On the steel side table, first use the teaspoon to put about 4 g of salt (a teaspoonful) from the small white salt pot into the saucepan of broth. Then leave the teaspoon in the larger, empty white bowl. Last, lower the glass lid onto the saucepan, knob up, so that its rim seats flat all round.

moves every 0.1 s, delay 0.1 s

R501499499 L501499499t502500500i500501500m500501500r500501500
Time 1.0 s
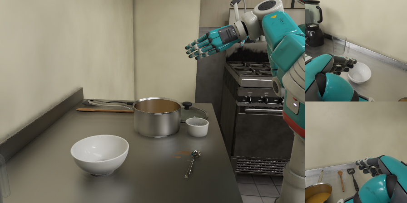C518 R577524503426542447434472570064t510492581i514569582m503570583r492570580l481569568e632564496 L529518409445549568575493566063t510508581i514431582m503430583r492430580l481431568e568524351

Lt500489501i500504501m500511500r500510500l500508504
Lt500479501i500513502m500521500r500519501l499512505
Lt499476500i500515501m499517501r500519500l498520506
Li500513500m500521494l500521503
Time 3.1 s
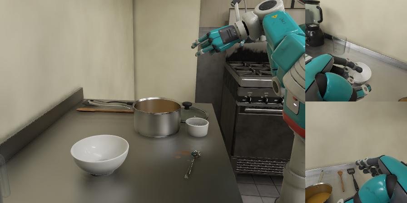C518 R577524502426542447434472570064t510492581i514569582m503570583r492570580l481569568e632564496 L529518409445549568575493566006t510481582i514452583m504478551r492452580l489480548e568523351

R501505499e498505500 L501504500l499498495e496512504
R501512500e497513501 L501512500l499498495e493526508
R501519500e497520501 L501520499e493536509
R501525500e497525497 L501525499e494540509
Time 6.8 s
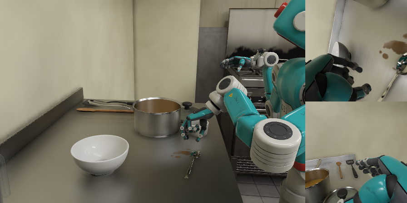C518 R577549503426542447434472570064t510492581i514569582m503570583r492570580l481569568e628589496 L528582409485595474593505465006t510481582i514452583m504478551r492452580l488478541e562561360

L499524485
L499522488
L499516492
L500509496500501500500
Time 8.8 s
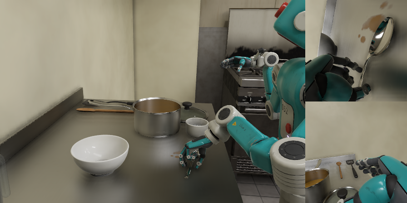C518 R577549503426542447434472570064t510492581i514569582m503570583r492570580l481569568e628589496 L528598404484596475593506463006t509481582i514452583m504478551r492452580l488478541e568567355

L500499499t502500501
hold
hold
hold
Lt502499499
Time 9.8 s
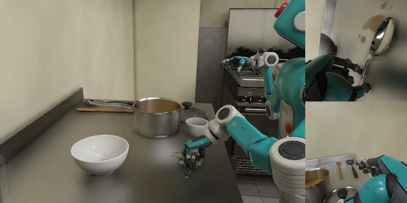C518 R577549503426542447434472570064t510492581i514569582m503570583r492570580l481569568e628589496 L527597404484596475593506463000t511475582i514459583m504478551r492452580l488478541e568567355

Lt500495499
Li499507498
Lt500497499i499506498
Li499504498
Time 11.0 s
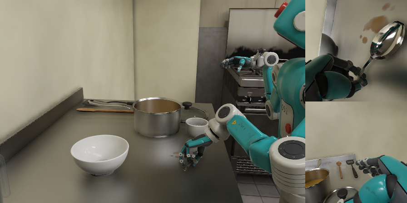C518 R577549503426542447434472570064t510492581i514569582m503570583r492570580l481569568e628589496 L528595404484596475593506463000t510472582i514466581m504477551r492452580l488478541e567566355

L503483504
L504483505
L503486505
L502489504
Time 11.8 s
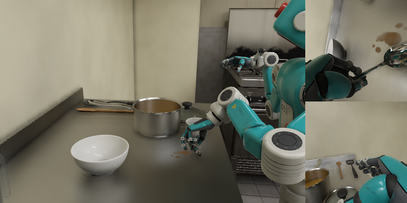C518 R577549503426542447434472570064t510492581i514569582m503570583r492570580l481569568e628589496 L529586407484596475593506463000t510472582i514466581m504477551r492452580l488478541e564564358

Lm500499505r499506499
Lr499507498
Lm500499504r500507498
Lm500499504r501507497
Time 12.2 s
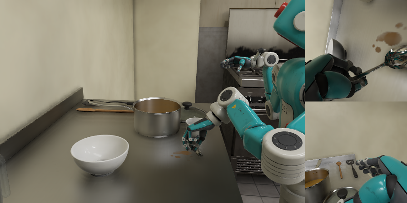C518 R577549503426542447434472570064t510492581i514569582m503570583r492570580l481569568e628589496 L529586407484596475593506463000t510472582i514466581m503477555r491459579l488478541e564564358

Lm501498505r501507497
Lm501497505r501506497
Lm501497505r501506496
Lr501506496
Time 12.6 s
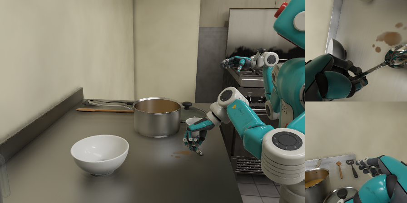C518 R577549503426542447434472570064t510492581i514569582m503570583r492570580l481569568e628589496 L529586407484596475593506463000t511472582i514466582m505476557r492467575l488478541e564564358

Lm499498504r501506496
Lm499499504r501506496
Lm499499503r500506496
Lm499500503
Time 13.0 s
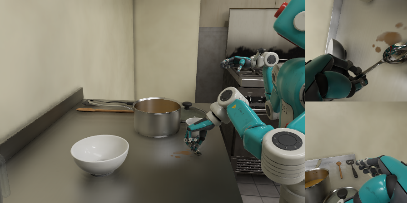C518 R577549503426542447434472570064t510492581i514569582m503570583r492570580l481569568e628589496 L529586407484596475593506463000t511472582i514465582m504476556r493472572l488478541e564564358

hold
L501499499r500503497
L501496499m500499504
L501491500m501498505
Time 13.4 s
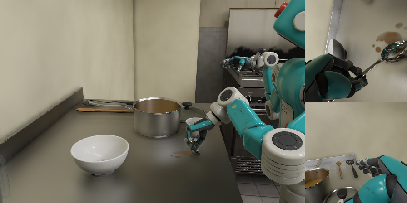C518 R577549503426542447434472570064t510492581i514569582m503570583r492570580l481569568e628589496 L529586407484596475593506463000t510472582i514466582m503477556r493473572l488478541e564563358

L501483502m501497505
L502475506499501499500m501497505
L502468511i499505498
L502464516499502498500i499507497
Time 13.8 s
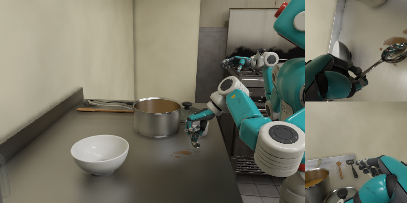C518 R577549502426542447434472570064t510492581i514569582m503570583r492570580l481569568e628589496 L529576410485595475592505462000t511472582i514465582m504477557r493473571l488478541e560559362

L502468522499503498500e484475523
L503475528499504497500e486469523
L503485534498505497500i499507497e488472527
L503493538498506497500m499497506e490479534
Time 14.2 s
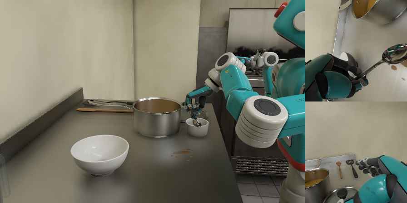C518 R577549503426542447434472570064t510492581i514569582m503570583r492570580l481569568e628589496 L529566421487595473590500457000t511473582i514466581m504477557r493473571l488478541e554548372

L503499542498506496500m499497506e492486538
L504501543498506496500m499497505
L504502540498505497500
L504502534498505497500e500491533
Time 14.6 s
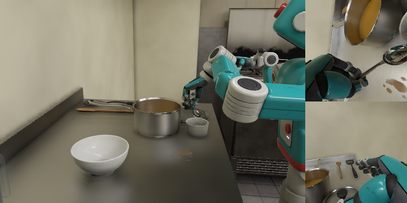C518 R577549503426542447434472570064t510492581i514569582m503570583r492570580l481569568e628590497 L530566440490595470586493450000t510473582i513466581m503477557r493473571l488478541e552544389

L503501524499504498500e503491523
L502500514500502499500e502494514
L501500506500501499500
hold
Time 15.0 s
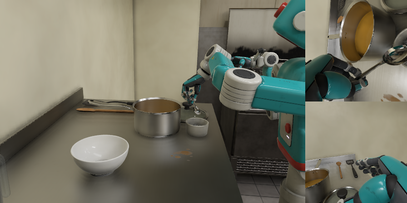C518 R577549503426542447434472570064t510492581i514569582m503570583r492570580l481569568e628589496 L531566447491595469584490447000t510473582i513467581m503477557r493473571l488478541e552541395

hold
hold
hold
Lm501497505
L501499498
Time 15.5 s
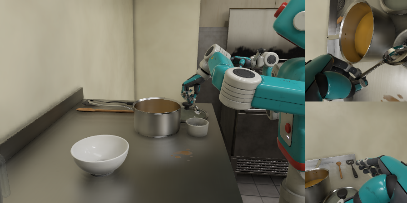C518 R577549503426542447434472570064t510492581i514569582m503570583r492570580l481569568e628589496 L531566447492595469584490447000t510473582i513467581m503477557r493473571l488478541e552541396

hold
hold
hold
hold
hold
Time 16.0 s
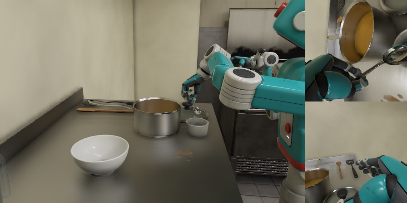C518 R577549503426542447434472570064t510492581i514569582m503570583r492570580l481569568e628589496 L531566447492595469584490447000t511473582i513467581m504477557r493473571l488478541e552541395

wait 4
Lm499497505
hold
hold
hold
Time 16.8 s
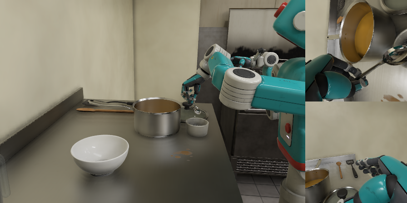C518 R577549503426542447434472570064t510492581i514569582m503570583r492570580l481569568e628589496 L531566447492595469584490447000t510473582i513467581m503477557r493473571l488478541e552541395

Lm501497505
L501501498500500501500
L501504498498500503500
L501508499496499505500m501498505
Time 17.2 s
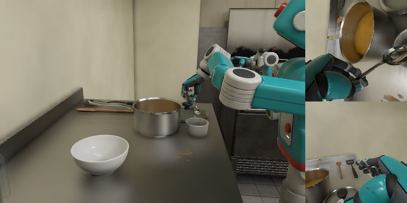C518 R577549503426542447434472570064t510492581i514569582m503570583r492570580l481569568e628589496 L531567447490595469584491447000t510473582i513467581m504476557r493473571l488478541e552541395

L501514500495499507500m500498504
L501519500495500507500
L501520499
L501518498m499499504
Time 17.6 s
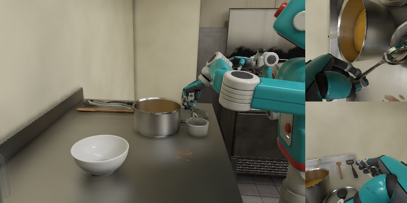C518 R577549503426542447434472570064t510492581i514569582m503570583r492570580l481569568e628589496 L530573447483591462585495448000t511473582i513467581m504476558r493473571l488478541e552544397

L501514498
L501511499501500499500
L502510499
L502510499502499498500i500506497m501498504
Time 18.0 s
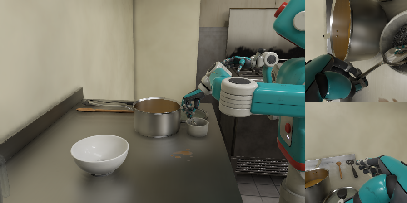C518 R577549503426542447434472570064t510492581i514569582m503570583r492570580l481569568e628589496 L531579447483591463585494448000t510473582i513467581m503477558r493473571l488478541e552547397

L502509500505500496500
L503508502508500495500i500506497
L503508502509500493500
L504508502510500492500m500497505
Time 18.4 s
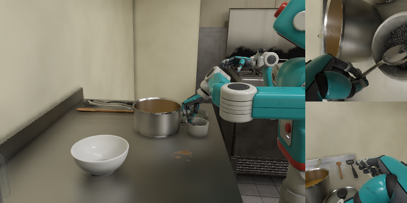C518 R577549503426542447434472570064t510492581i514569582m503570583r492570580l481569568e628589496 L531583448489595470585494448000t511474582i513467581m504477558r493473571l488478541e552551395

L504508502511500492500
L503508502512500492500i500506497
L502506500512500491500
L501504499512500490500m499497505
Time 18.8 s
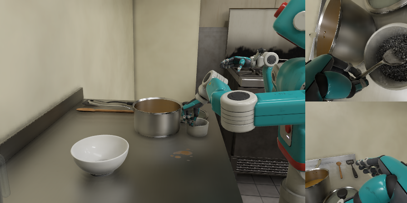C518 R577549503426542447434472570064t510492581i514569582m503570583r492570580l481569568e628589496 L532587450501599486584492446000t511474582i513467581m504477558r493473571l488478541e552555390

L500502497513500490500
L499501495513500491500
L498499495513500491500
L498498495513500490500
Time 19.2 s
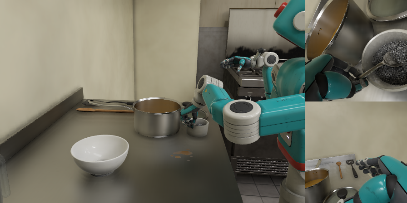C518 R577549503426542447434472570064t510492581i514569582m503570583r492570580l481569568e628589496 L532588449515599504583490445000t510473582i513467581m503477558r493473571l488478541e553559384

L499497496513500490500
L499497496513500490500m501497505
L499495497513500490500e502503491
L499492497513500490500
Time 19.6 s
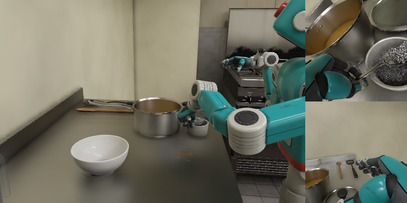C518 R577549503426542447434472570064t510492581i514569582m503570583r492570580l481569568e628589496 L532587449529593522581488443000t510473582i513467581m504477558r493473571l488478541e554562380

L500492497513500490500
L500493497512500491500
L500494497510500493500
L500496498507500495500m499497505
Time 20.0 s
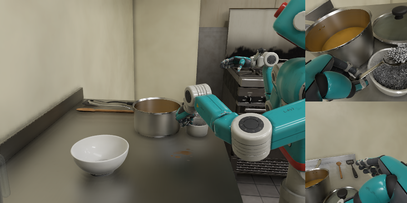C518 R577549503426542447434472570064t510492581i514569582m503570583r492570580l481569568e628589496 L531584448541583538579488440000t511474582i513467581m504477558r493473571l488478541e556564377

L501498498504500497500r500501499
hold
hold
Lm500498505r500502498
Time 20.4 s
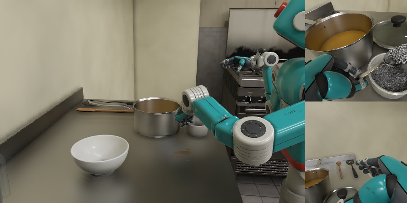C518 R577549503426542447434472570064t510492581i514569582m503570583r492570580l481569568e628589496 L531583448545579542579488440000t510473582i513467581m503477558r493473571l488478541e556565376

Lm500498504
Lm501498504
L501499499
hold
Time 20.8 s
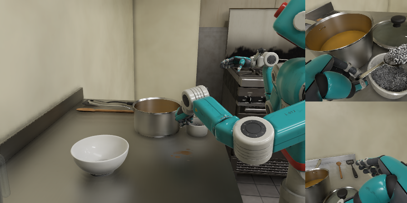C518 R577549503426542447434472570064t510492581i514569582m503570583r492570580l481569568e628589496 L531583448544579542579488440000t511473582i513467581m504477558r493473571l488478541e556565376

hold
hold
Lm499499504
hold
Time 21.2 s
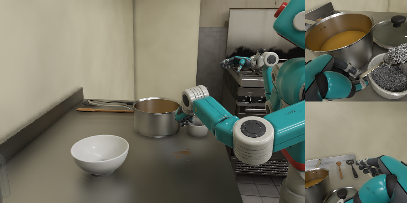C518 R577549503426542447434472570064t510492581i514569582m503570583r492570580l481569568e628589496 L531583448544579542579488440000t511474582i513467581m504477558r493473571l488478541e556565376

L501499499
L501497499
L501493499
L501488499500500499500m500498505
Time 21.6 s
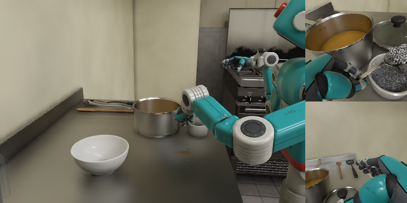C518 R577549503426542447434472570064t510492581i514569582m503570583r492570580l481569568e628589496 L531582448544579542579488440000t510474582i513467581m503477558r493473571l488478541e556564376

L499483499500499499500m501497505
L495479499500497500500
L491478499500494500500
L486481499500490500500m500497505
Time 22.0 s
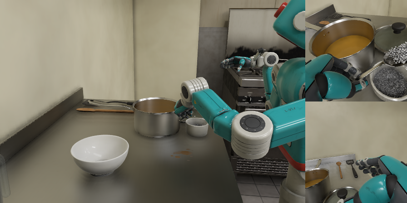C518 R577549503426542447434472570064t510492581i514569582m503570583r492570580l481569568e628589496 L529575448544579543581487442000t511474582i513467581m504477558r493473571l488478541e554560378

L482486500499487501500
L478491502499485501500m499497505
L476495503500483500500
L475496504500482500500
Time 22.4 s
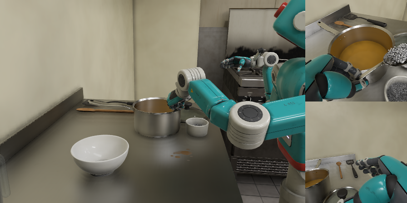C518 R577549503426542447434472570064t510492581i514569582m503570583r492570580l481569568e628589496 L520570449534580550590487459000t511474582i513467581m504477559r493473571l488478541e553556381

L477497503499482501500
L480497503497484503500
L484496502495488505500
L489495502492492506500
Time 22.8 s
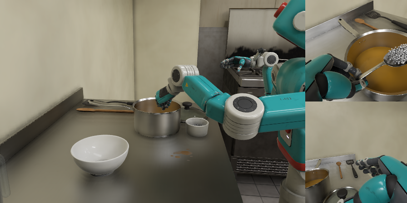C518 R577549503426542447434472570064t510492581i514569582m503570583r492570580l481569568e628589496 L510569451520582554598488482000t511474582i513467581m503477559r493473571l488478541e552553387

L494495501490495508500
L498495500488498510500
L501495500486500510500
L502494500485501510500m501497505
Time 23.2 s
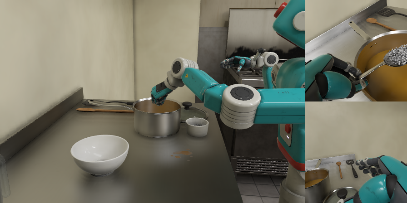C518 R577549503426542447434472570064t510492581i514569582m503570583r492570580l481569568e628589496 L507567452506591541599498489000t511474582i513467581m503477559r493473571l488478541e552549392

L502495500485502510500
L502495500485502510500
L502495501485502510500m499498504
L502495502485503510500
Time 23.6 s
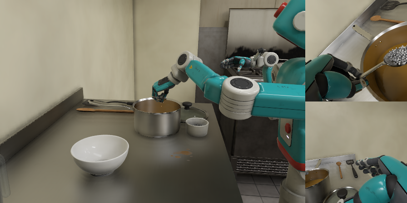C518 R577549503426542447434472570064t510492581i514569582m503570583r492570580l481569568e628589496 L507566452493598520599510486000t512474582i513467581m505477559r493473571l488478541e552545396

L502494503485504510500e503489513
L502494504485505509500e505488514
L503494505485505508500t499495499m499499504
L503494505485505508500t499494498
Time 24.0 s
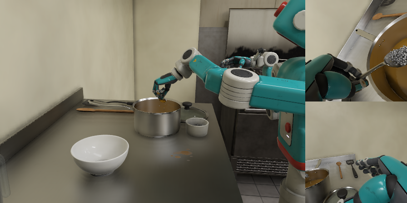C518 R577549503426542447434472570064t510492581i514569582m503570583r492570580l481569568e628590496 L507564453480598499595519477000t511474582i513467581m504477559r493473571l488478541e553540401

L502494506485506508500m500499503
L502495505485506508500m501498504
L503495505485506508500
L503494505485506509500
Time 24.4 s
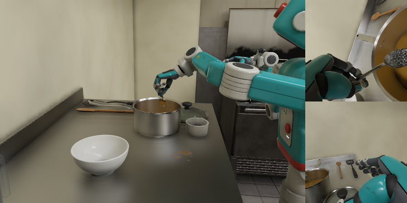C518 R577549503426542447434472570064t510492581i514569582m503570583r492570580l481569568e628589496 L507561456468592479590523464000t510474582i513467581m503477559r493473571l488478541e556538407

L502495505485505508500t501494498m500500503
L502496504487504507500
L502496503490504505500t500494498m501499503
L502497501494503504500m501498504
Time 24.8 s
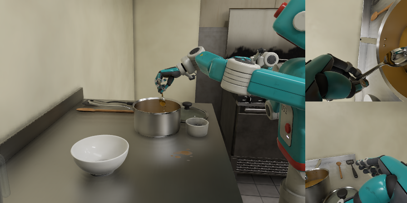C518 R577549503426542447434472570064t510492581i514569582m503570583r492570580l481569568e628590496 L507559458456583464585524453000t511474582i513468581m503478559r493473571l488478541e558537412

L502499499496501502500
Lt498494498m500497505
hold
Lt496493497m499496505
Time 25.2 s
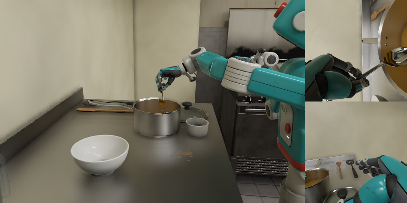C518 R577549503426542447434472570064t510492581i514569582m503570583r492570580l481569568e628589496 L507559459454579461583524450000t511474582i513468581m504478559r493473571l488478541e558537413

hold
Lt495494497
Lt499494498
L502499498t501494498
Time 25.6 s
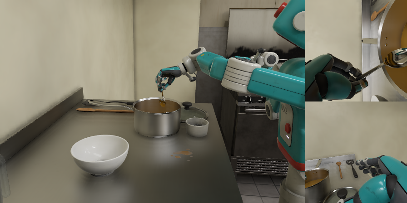C518 R577549503426542447434472570064t510492581i514569582m503570583r492570580l481569568e628589496 L507559459454580461583524450000t509474582i513468581m503477559r493473571l488478541e558537413

hold
Lm501497505
hold
hold
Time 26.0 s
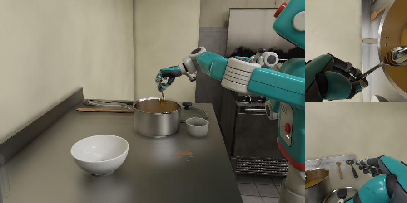C518 R577549503426542447434472570064t510492581i514569582m503570583r492570580l481569568e628589496 L507559459454580461583524450000t511474582i513468581m504477560r493473571l488478541e558537413

Lm500498504r500502498
hold
Lm499498504
L502499498501500501500r500502498
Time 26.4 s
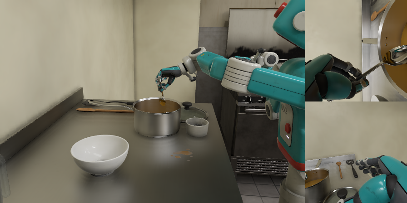C518 R577549503426542447434472570064t510492581i514569582m503570583r492570580l481569568e628589496 L507559459454580461583524450000t511474582i513468581m504477560r493473570l488478541e558537413

L501497496503500501500
L500495495504499501500
L501496495m500499503
hold
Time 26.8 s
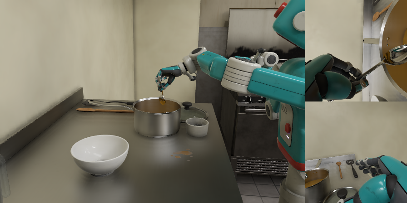C518 R577549503426542447434472570064t510492581i514569582m503570583r492570580l481569568e628589496 L507558458453580463583527452000t510474582i513468581m503477560r493474570l488478541e557536411

hold
L499494493504498501500
L496489487508495502500t499494498m501498504
L491489477509494502500
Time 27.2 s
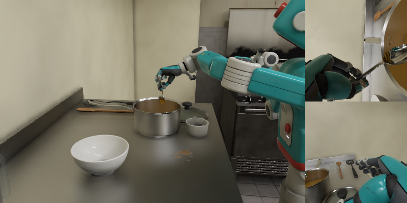C518 R577549503426542447434472570064t510492581i514569582m503570583r492570580l481569568e628589496 L506556456453581465584529455000t510474582i513468581m503477560r493474570l488478541e556536408

L487492469508494502500t500494498m500500502
L482495461507493502500m500500503
L480498456505492501500t499494498m499499503
L479500454504493501500t498493498m499498504
